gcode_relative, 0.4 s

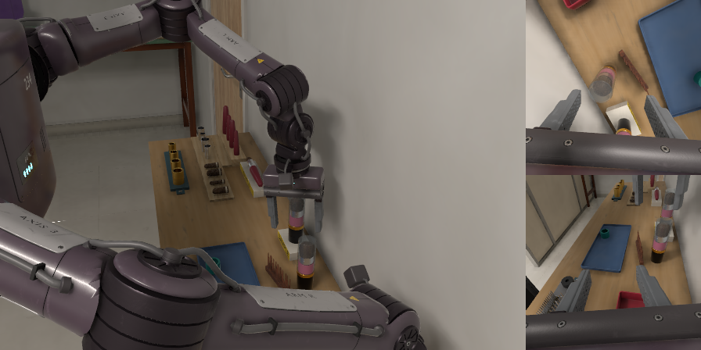R 536 -89 155, -33 87 -37, 93 36 0, 56. L 561 128 168, 9 -2 -100, -91 40 -9, 80. Base. Camera 385 -673 718, 12 87 -47, 99 -13 0

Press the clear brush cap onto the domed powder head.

T1 G91 G1 X-0.4 Y1.3 Z0.3
T2 G91 G1 X-56.5 Y12.0 Z12.1 A-2.8 B-13.4 C0.4 S79.6
